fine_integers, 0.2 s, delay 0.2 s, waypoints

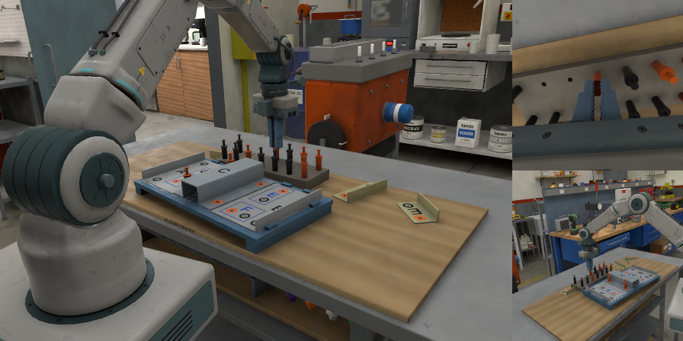R 665 -1 944, -1 0 -100, -33 -94 0, 8. Camera -271 -437 1254, 83 44 -35, 45 -89 -5
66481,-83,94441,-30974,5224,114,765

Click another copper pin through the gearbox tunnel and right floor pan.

66495,-92,96831,-30972,5266,146,0
